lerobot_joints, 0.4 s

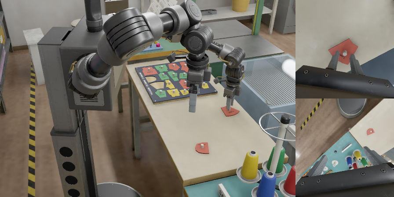R joints 147 37 -124 115 -76 41 167, 439 -295 434, 0 0 -100, 13 99 0, 110. L joints 82 14 -114 41 -67 15 94, 658 279 39, 0 0 -100, 46 89 0, 32. Torso joints 781. Base. Camera 384 -1244 1033, -9 84 -54, 100 10 -1
{"right_j1.pos": 147.1, "right_j2.pos": 37.1, "right_j3.pos": -124.1, "right_j4.pos": 115.3, "right_j5.pos": -76.1, "right_j6.pos": 41.1, "right_j7.pos": 167.2, "right_grip.pos": 100, "left_j1.pos": 82.4, "left_j2.pos": 14.3, "left_j3.pos": -114.4, "left_j4.pos": 40.5, "left_j5.pos": -66.7, "left_j6.pos": 14.7, "left_j7.pos": 93.6, "left_grip.pos": 29, "t1.pos": 780.7, "forward.pos": 0.0, "left.pos": 0.0, "turn_left.pos": 0.0}

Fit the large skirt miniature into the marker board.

{"right_j1.pos": 147.1, "right_j2.pos": 37.1, "right_j3.pos": -124.0, "right_j4.pos": 115.3, "right_j5.pos": -76.1, "right_j6.pos": 41.1, "right_j7.pos": 167.3, "right_grip.pos": 100, "left_j1.pos": 80.2, "left_j2.pos": 12.8, "left_j3.pos": -115.7, "left_j4.pos": 36.7, "left_j5.pos": -65.0, "left_j6.pos": 15.9, "left_j7.pos": 91.8, "left_grip.pos": 29, "t1.pos": 780.7, "forward.pos": 0.0, "left.pos": 0.0, "turn_left.pos": 0.0}
